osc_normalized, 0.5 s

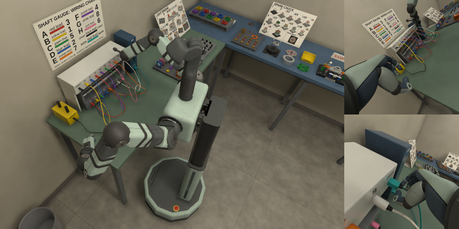R 584 -397 1075, 48 -18 -86, -20 -97 9, 6, tips 14 26 91, 15 52 91, 6 36 59, -8 34 52. L 393 301 1101, 5 -41 -91, -68 66 -33, 13, tips 14 -21 90, 14 -58 91, 5 -36 63, -8 -34 56. Base. Camera -81 738 2106, 15 -60 -79, -93 -35 8

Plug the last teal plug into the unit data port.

[-0.001, 0.002, 0.002, 0.000, 0.000, 0.000, 0.66, -0.002, -0.002, -0.009, 0.001, 0.003, -0.003, 0.000, -0.002, 0.014, 0.000, 0.000, 0.024, 0.000, 0.002, 0.000, 0.000, 0.000, 0.000, 0.67, 0.000, 0.000, 0.000, 0.000, 0.000, 0.000, 0.000, 0.000, 0.000, 0.000, 0.000, 0.000, 0.000, 0.000, 0.000]
